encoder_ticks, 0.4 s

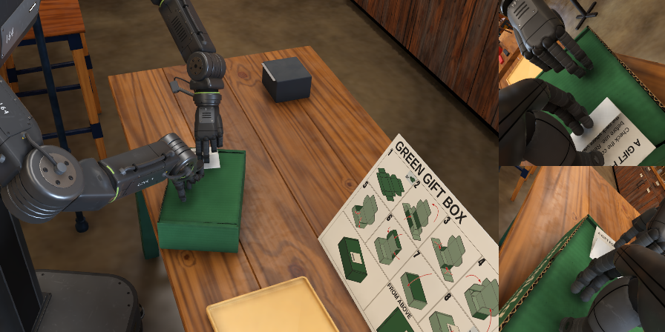R joints 46 33 -85 89 76 -38 -46, 418 -34 870, 7 0 -100, -1 100 0, 25, tips 13 20 105, 20 58 105, 5 58 105, -8 34 56, -18 33 50. L joints 54 39 -95 87 91 -32 -50, 446 90 877, 4 0 -100, -10 100 0, 24, tips 13 -20 104, 20 -57 105, 5 -58 105, -8 -33 56, -18 -33 50. Torso joints 891. Base. Camera 604 -988 1759, -4 76 -64, 100 7 3
2568,2427,1076,3060,2915,1614,1525,25,13,20,105,20,58,105,5,58,105,-8,34,56,-18,33,50,2667,2494,972,3036,3080,1682,1478,24,13,-20,104,20,-57,105,5,-58,105,-8,-33,56,-18,-33,50,891,0,0,2048

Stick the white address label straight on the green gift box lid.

2566,2426,1076,3057,2917,1616,1522,25,13,21,104,20,58,105,5,59,105,-8,34,56,-18,33,50,2677,2490,964,3052,3038,1688,1581,27,13,-20,104,20,-61,106,5,-58,106,-8,-34,56,-18,-33,50,891,0,0,2048
